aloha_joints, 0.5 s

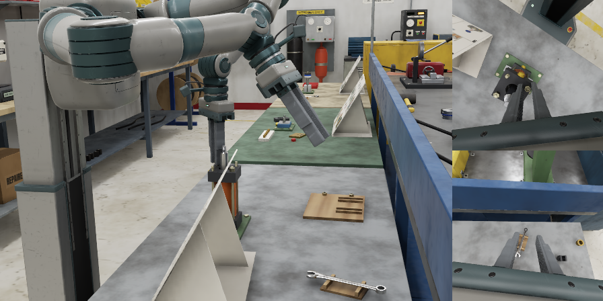R joints 84 60 -82 121 -125 83 73, 654 -342 333, 57 -10 -82, -18 -98 0, 38. L joints 106 5 -124 130 -98 55 -20, 371 0 192, 0 0 -100, -61 79 0, 18. Torso joints 831. Base. Camera 676 -1420 561, -19 95 -23, 98 19 -3
[1.855, 0.086, -2.160, 2.267, -1.711, 0.960, -0.346, 0.14, 1.467, 1.041, -1.435, 2.118, -2.179, 1.445, 1.267, 0.30, 0.831, 0.000, 0.000, 0.000]

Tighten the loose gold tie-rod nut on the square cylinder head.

[1.789, 0.128, -2.096, 2.270, -1.731, 1.050, 0.817, 0.14, 1.466, 1.041, -1.436, 2.118, -2.181, 1.444, 1.268, 0.30, 0.831, 0.000, 0.000, 0.000]
